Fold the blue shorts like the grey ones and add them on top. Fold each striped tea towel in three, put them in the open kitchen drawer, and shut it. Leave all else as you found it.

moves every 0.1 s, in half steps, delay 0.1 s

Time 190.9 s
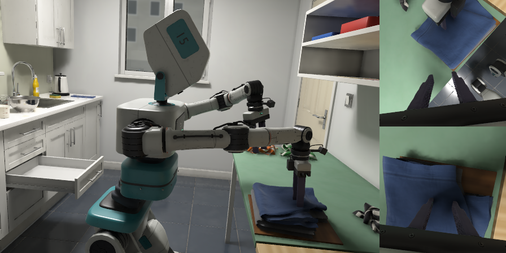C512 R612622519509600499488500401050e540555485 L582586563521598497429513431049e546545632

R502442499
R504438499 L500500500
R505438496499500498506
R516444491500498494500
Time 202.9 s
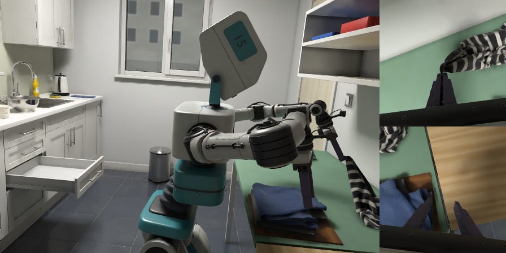C512 R599599468526597497457509410060e546539404 L683596587553584490474505404003e589556638

L494488574493486490500
L494486574493486490500
L493486571495486489500
L494490560495488491500
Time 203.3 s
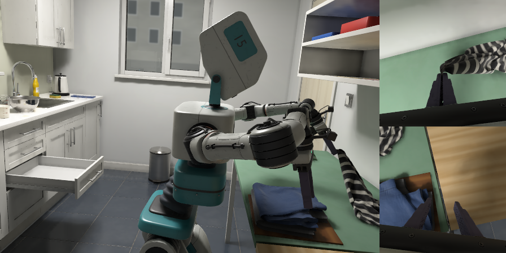C512 R599599468526597497457509410060e546539404 L682593603561579491484502401003e579558649

L496492545496490493500
L498496523
L500498506
hold
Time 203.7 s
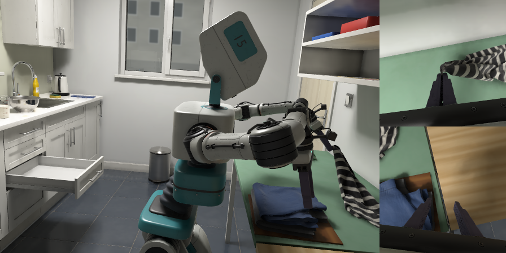C512 R599599468526597497456509410060e546539404 L681592609564577493488500401003e576559652

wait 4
L499500502
R496500499 L491494511506504498500
R491498496499500498500 L483486521512508497500
R486496494499500496500 L474478532518512497500
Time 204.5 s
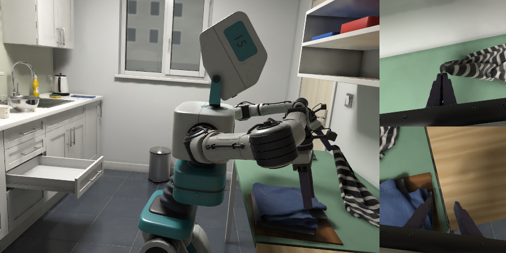C512 R598599467526597497457509410060e545539403 L680591611564576494486503401003e574559653

R483494492499500496500 L467474539522516496500
R483494492499500496500 L464472542524518495500
R482496495499500496500 L465472543524518495500
R482496495501500496500 L464472542524518495500
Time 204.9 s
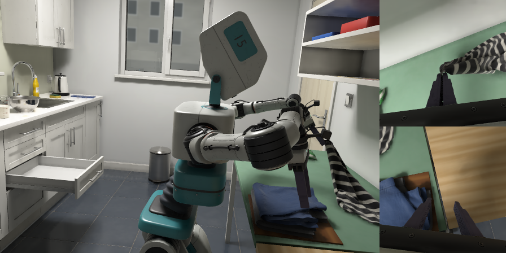C512 R595598466529596496457510410060e541539401 L673586619566575498475520405003e566558658

R483494492501500496500 L464472542526518495500
R483494492499500496500 L465470543526516495500
R483496492499500496500 L467470543524516495500
R486496496499500496500 L465468537524518495500
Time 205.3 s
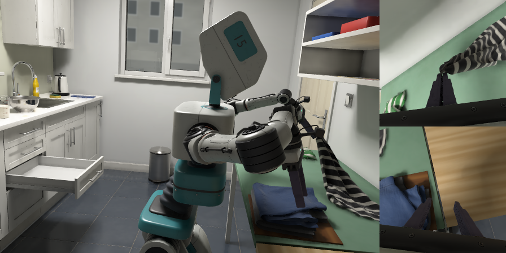C512 R591597464532595496457511410060e536541399 L665579628569572503464538415003e556557662

R489498497 L459462533526518495500
L456454527526516495500
R498500499500500500500 L456450521526516495500
L456450519526516495500
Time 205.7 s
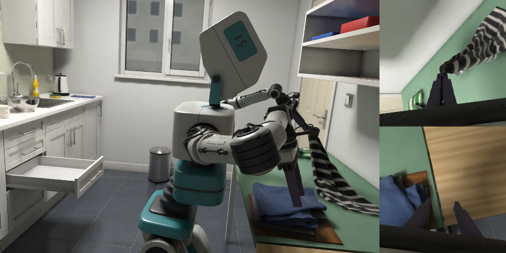C512 R589596464534594496457512410060e535541399 L656570635573568507456555429003e548557665

L454450522526516495500
L454450522524516495500
L454448522523516493500
L456448519525516493500e472510504
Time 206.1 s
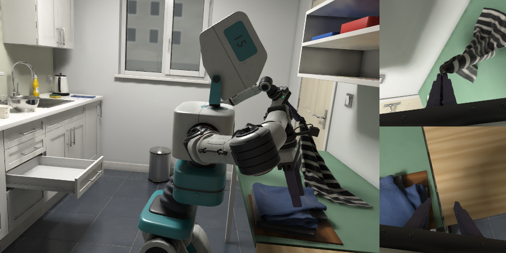C512 R589596464534594496457512410060e535541399 L646559640577563510451568446003e540558667

Re496496501 L456450519526514495500e480512504
L463458517520512496500
L474468512513510496500
L487484506508506498500
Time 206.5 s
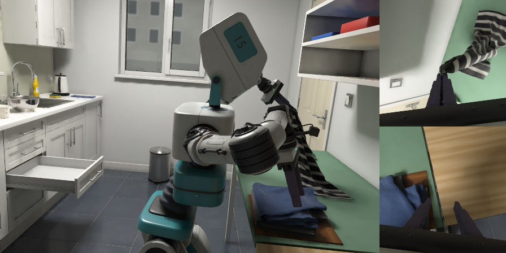C512 R589596464534594496457511410060e534541399 L637549643580558512449578463003e536560667

hold
L500500500502500499500
hold
hold
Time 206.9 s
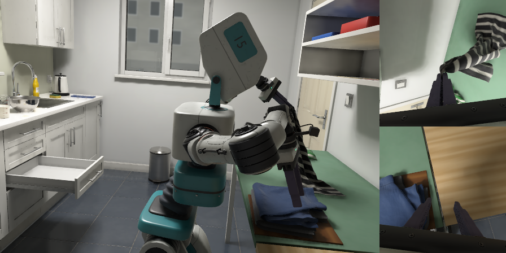C512 R589596464534594496457512410060e534541399 L636548644581557512449579467003e536560667

hold
hold
hold
hold
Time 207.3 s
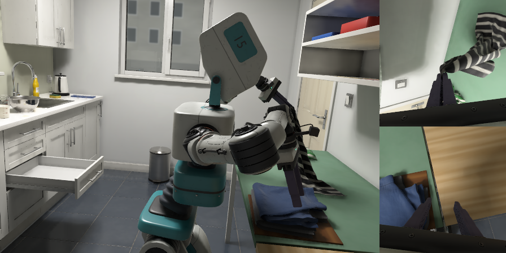C512 R589596464534594496457512410060e534541399 L636548644581557512449579466003e535560667

B497500500
B490500500
B480500500
R498498501 B468500500
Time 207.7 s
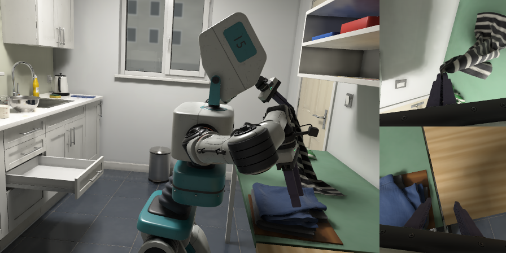C512 R587596464534594496457511410060e530541399 L634548644581557512449579466003e531560668

B458500500
B450500500
B443500499
B438500499
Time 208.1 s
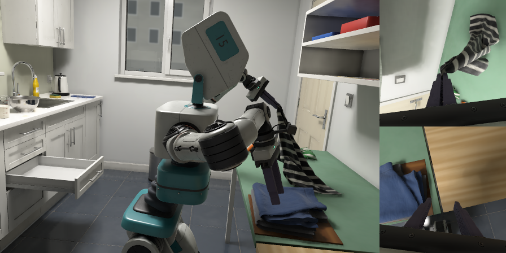C512 R568596467534594496457511410060e509541402 L615548647581557512449579466003e511560671

B435500500
B434500500
B435500500
B439500499
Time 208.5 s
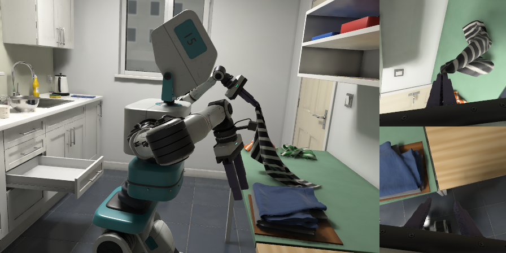C512 R539596470534594496457512410060e481541406 L586548650581557512449579466003e482560675

B444500499
B451500500
B459500500
B469500500
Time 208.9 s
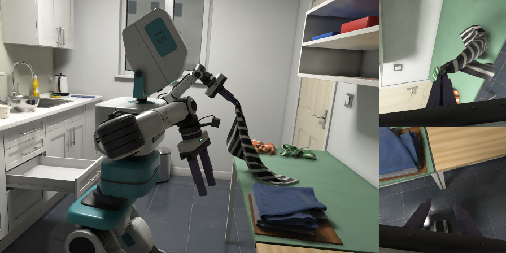C512 R515596474534594496457512410060e459541409 L563548654581557512449579467003e460560678

B480500500
B491500500
hold
hold
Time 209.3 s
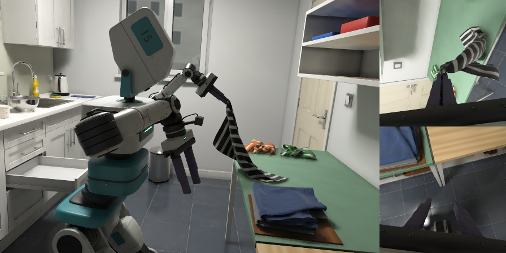C512 R508596475534594496457512410060e453541410 L555548655581557512449579467003e455560678

hold
hold
hold
hold
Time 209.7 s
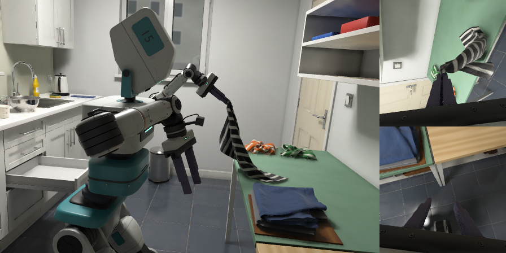C512 R508596475534594496457512410060e453541410 L556548654581557512449579467003e455560678

hold
hold
hold
hold
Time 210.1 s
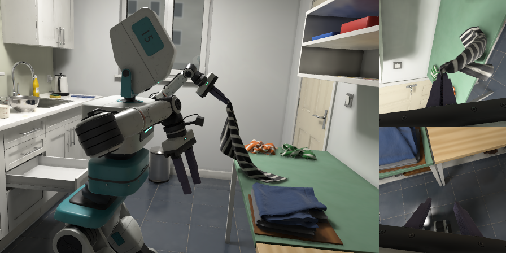C512 R508596475534594496457512410060e453541410 L556548654581557512449579467003e455560678

hold
hold
hold
hold
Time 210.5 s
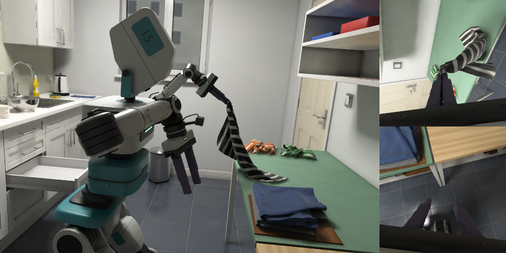C512 R508596475534594496457512410060e453541410 L556548654581557512449579467003e455560678

hold
hold
hold
hold
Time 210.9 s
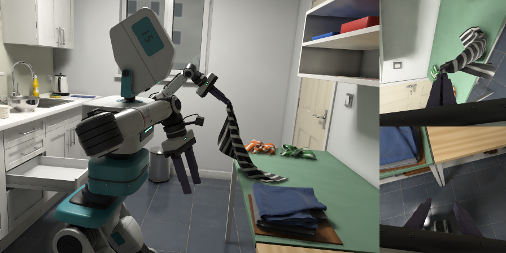C512 R508596475534594496457512410060e453541410 L556548654581557512449579467003e455560678

hold
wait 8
B497500500
B486500500
B470500500
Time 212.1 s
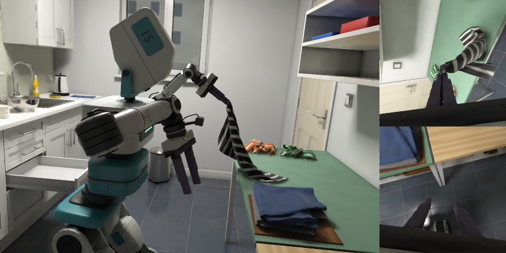C512 R507596475533594496457511410060e451541410 L555548655581558512449579467003e453560679

B456500500
B450500500
B453500499
B463500499
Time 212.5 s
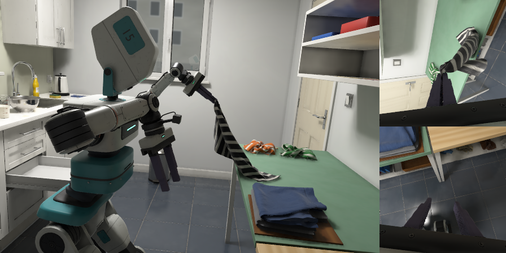C512 R486596478534594496457512410060e431541413 L534548658581557512449579467003e433560681

B478500500
hold
hold
hold
